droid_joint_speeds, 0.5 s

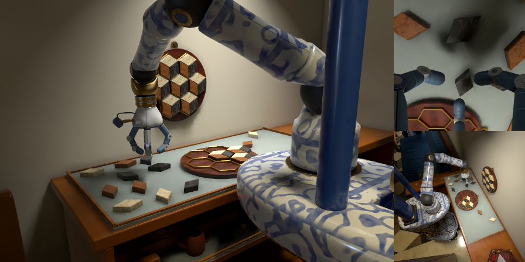R joints -68 55 -61 100 54 61 18, 485 216 65, -1 -1 -100, 86 -51 -1, 47, tips 0 -31 133, 27 16 133, -27 16 133. Torso joints 538. Base. Camera -343 622 374, 79 -55 -25, -58 -82 -3

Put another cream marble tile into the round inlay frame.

[0.28, 0.35, 0.22, -1.08, -0.12, 0.34, 0.20, 0.67, 0.000, 0.000, 0.000, 0.000, 0.000, 0.000, 0.000, 0.000, 0.000, 0.000, 0.000, 0.000, 0.000]
